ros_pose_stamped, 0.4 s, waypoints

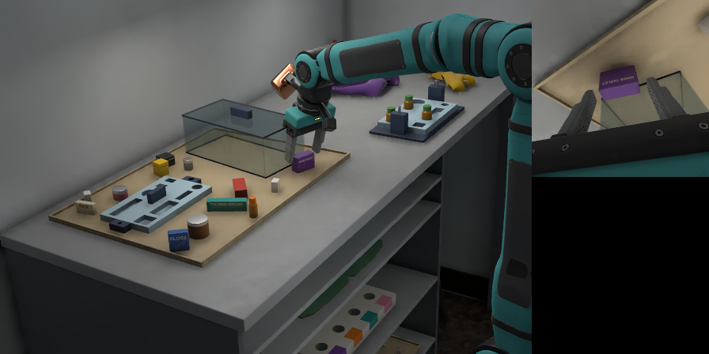R 615 -234 50, 27 -12 -96, 40 92 0, 71. Base. Camera -153 1224 735, 47 -78 -41, -87 -49 -6
pose: {position: {x: 0.6149, y: -0.2336, z: 0.0500}, orientation: {x: 0.202, y: 0.968, z: -0.031, w: 0.146}}
gripper: {position: 0.0706}
base: {forward: 0.0000, left: 0.0000, turn_left: 0.000}

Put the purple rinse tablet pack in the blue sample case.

pose: {position: {x: 0.6149, y: -0.2336, z: 0.0360}, orientation: {x: 0.201, y: 0.968, z: -0.030, w: 0.146}}
base: {forward: 0.0001, left: 0.0000, turn_left: 0.000}
